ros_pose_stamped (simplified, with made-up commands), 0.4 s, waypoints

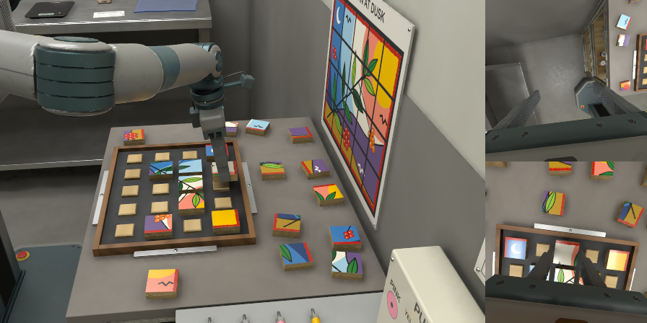R 617 -238 55, 15 0 -99, -1 -100 0, 53. L 526 341 312, 0 0 -100, 0 -100 0, 128. Base. Camera 568 -1169 673, 8 84 -54, 100 -10 0
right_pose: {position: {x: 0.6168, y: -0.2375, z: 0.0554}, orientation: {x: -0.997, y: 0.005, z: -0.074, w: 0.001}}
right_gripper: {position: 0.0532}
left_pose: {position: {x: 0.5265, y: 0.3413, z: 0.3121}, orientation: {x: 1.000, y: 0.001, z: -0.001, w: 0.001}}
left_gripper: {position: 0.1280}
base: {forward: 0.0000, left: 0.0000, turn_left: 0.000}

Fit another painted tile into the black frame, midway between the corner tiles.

right_pose: {position: {x: 0.6081, y: -0.2436, z: 0.0506}, orientation: {x: -0.998, y: -0.005, z: -0.070, w: 0.001}}
right_gripper: {position: 0.0472}
left_pose: {position: {x: 0.5273, y: 0.3421, z: 0.3113}, orientation: {x: 1.000, y: 0.001, z: -0.001, w: 0.001}}
